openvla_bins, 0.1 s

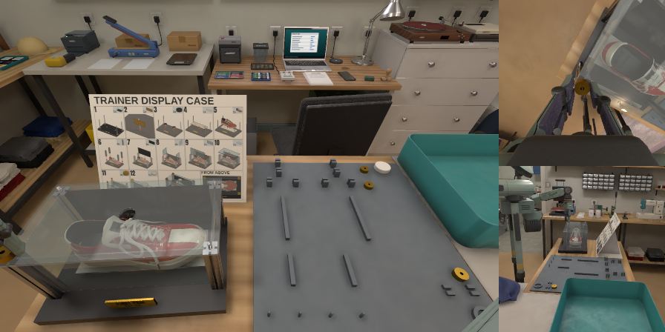R -391 132 367, 1 75 66, 85 -35 38, 26. Base. Head -29 41. Camera 535, 0 -75 -66

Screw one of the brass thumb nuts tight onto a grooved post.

128 128 128 128 103 106 75 128 128 128 128 128
